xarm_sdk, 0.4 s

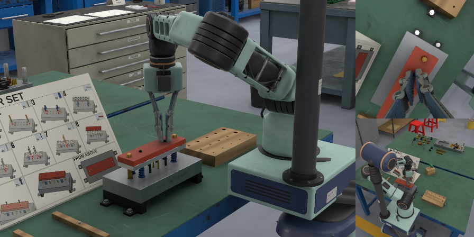R 318 134 963, 0 0 -100, -71 -70 0, 6. Base. Camera -624 1220 1484, 60 -73 -32, -77 -63 -1
arm.set_servo_cartesian([318.0, 133.9, 963.4, 179.8, 0.1, -45.6])
arm.set_gripper_position(38)
base.move(0.0, 0.0, 0.0)

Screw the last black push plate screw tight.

arm.set_servo_cartesian([318.3, 133.6, 963.4, 179.9, 0.0, -65.4])
arm.set_gripper_position(0)
base.move(0.1, 0.2, 0.0)
